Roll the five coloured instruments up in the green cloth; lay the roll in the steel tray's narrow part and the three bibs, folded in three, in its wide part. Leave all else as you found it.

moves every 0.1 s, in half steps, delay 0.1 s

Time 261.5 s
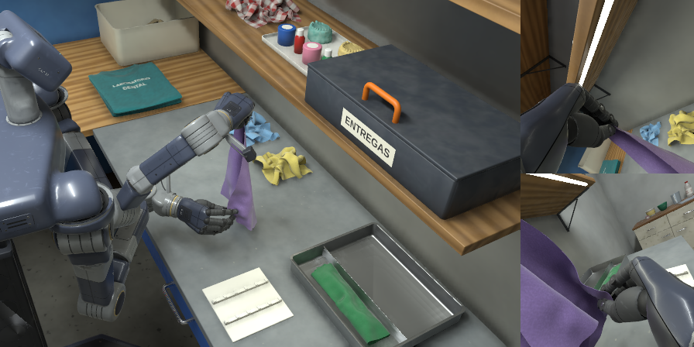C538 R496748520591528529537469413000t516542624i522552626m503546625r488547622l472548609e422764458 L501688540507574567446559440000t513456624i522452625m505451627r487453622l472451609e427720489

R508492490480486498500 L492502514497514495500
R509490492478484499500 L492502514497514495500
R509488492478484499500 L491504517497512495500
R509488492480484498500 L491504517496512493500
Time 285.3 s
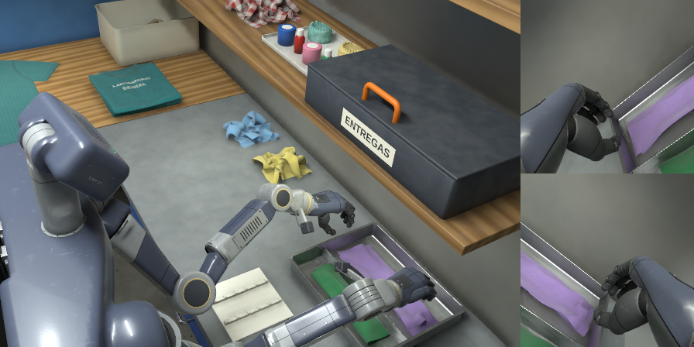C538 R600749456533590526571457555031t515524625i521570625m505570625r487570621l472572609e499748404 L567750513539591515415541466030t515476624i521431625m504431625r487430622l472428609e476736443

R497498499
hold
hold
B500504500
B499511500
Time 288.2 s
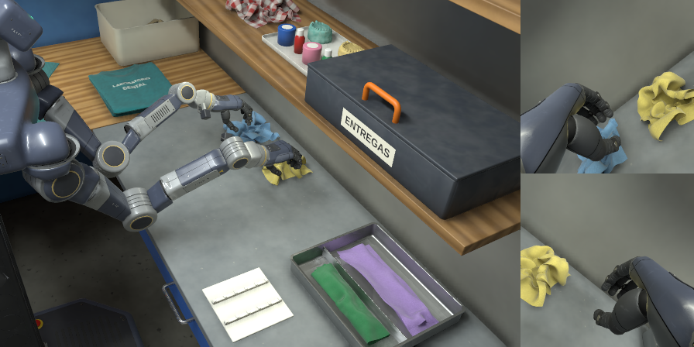C538 R530748576533590526571457556031t515524625i521570625m505570625r487570621l472572609e430748525 L497750633539591515416541466030t515476624i521431625m504431625r487430622l472428609e406736563

B499518501
B499511500
hold
hold
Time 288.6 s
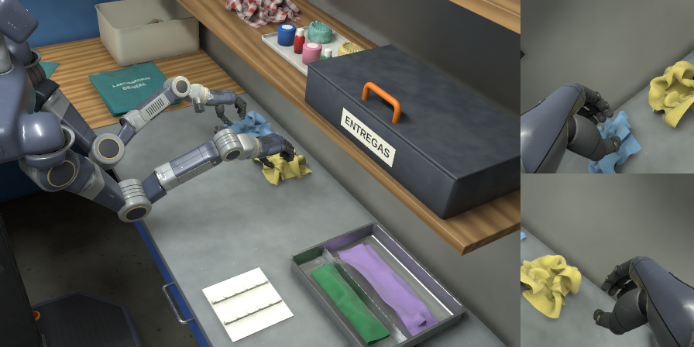C538 R526749583533591526571457556031t515524625i521570625m505570625r487570621l472572609e427748529 L493750639538591515416541466030t515476624i521431625m504431625r487430622l472428609e403736568

hold
hold
hold
L497500499
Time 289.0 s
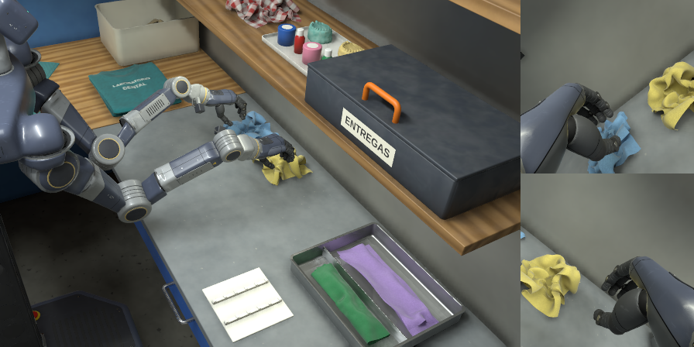C538 R527749582533590527571457556031t515524625i521570625m505570625r487570621l472572609e427748529 L494749638538591515416541466030t515476624i521431625m504431625r487430622l472428609e403736568

R495504499502496496500 L498506489502502496500
R491512496506490494500 L499512479503502494500
R486520496507486491500 L503520470503502489500
R485524498508484490500 L506526464505504485500
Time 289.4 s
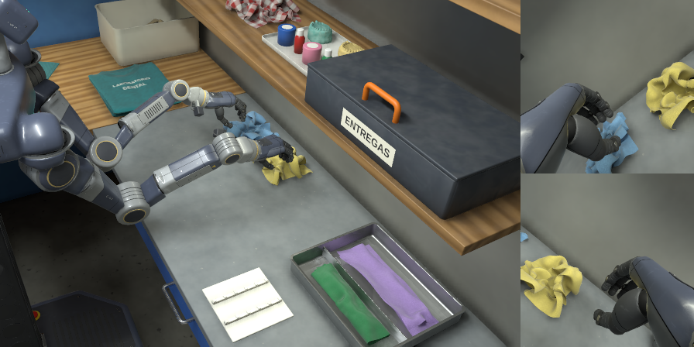C538 R526750582535589531567454558031t515524625i521570625m505570625r487570621l472572609e425751526 L494751636542589516417545467030t515476624i521431625m504431625r487430622l472428609e399740566

R486530499510482489500 L506530466507504484500
R489532502510482489500 L507532468505502485500
R490534503511482491500 L509534469505502485500
R492534502511482491500 L509536472505504485500
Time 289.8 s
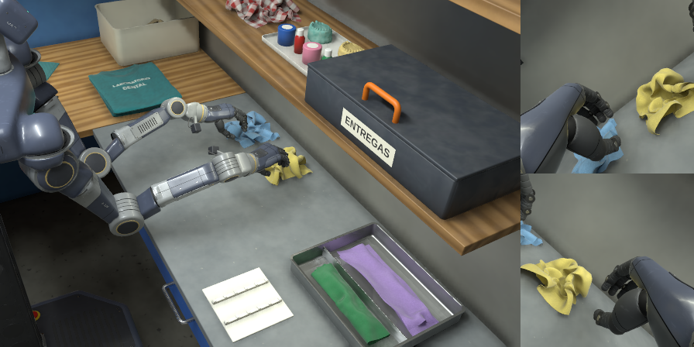C538 R523756582537584540556446562031t515524625i521570625m505570625r487570621l472572609e423754521 L496757629551584519421554471030t515476624i521431625m504431625r487430622l472428609e392746564

R493538504511482491500 L508536474505504485500
R494538506513482490500 L510536478505502485500
R495540508514482492500 L512538481505502485500
R498540508512482493500 L513538483504502486500
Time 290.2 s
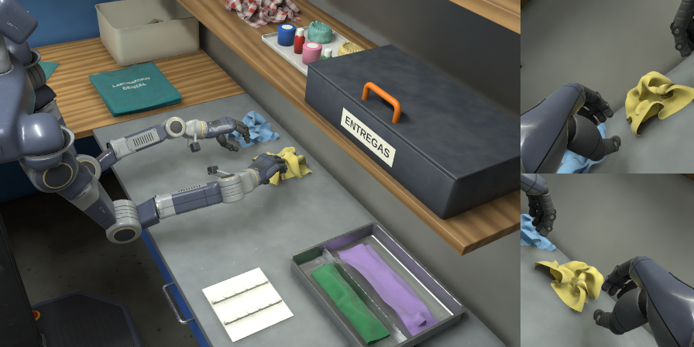C538 R522766584535576554542435564031t515524625i521570625m505570625r487570621l472572609e423756517 L500766623562576521428565476030t515476624i521431625m504431625r487430622l472428609e382754569

R500536507510484494500 L513534487503502489500
R500528507509488495500 L511528491504500491500
R500520504507492496500 L506520494503500494500
R499512503505494497500 L502512496
